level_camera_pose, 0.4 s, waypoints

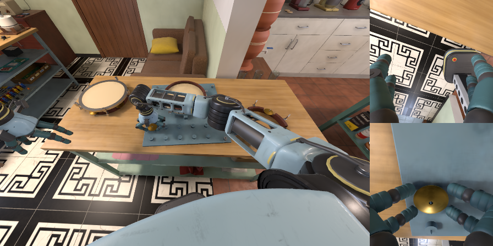R -165 541 351, 0 100 0, 100 1 5, 39, tips 18 -27 112, 19 27 112, -19 28 112, -19 -27 112. L -490 396 199, 0 100 0, 95 0 30, 112, tips 19 66 131, 19 -66 131, -19 -66 131, -19 66 131. Base. Head -18 54. Camera 549, 0 82 58, 100 0 0
R459635338500600500600501505039t500500500i500500500m500500500r500500500 L378599300500600500595500530112t500500500i500500500m500500500r500500500 B500500500 E500500

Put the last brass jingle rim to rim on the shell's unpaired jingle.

R459635338500600501600500505039t500499500r500499500 B501500500
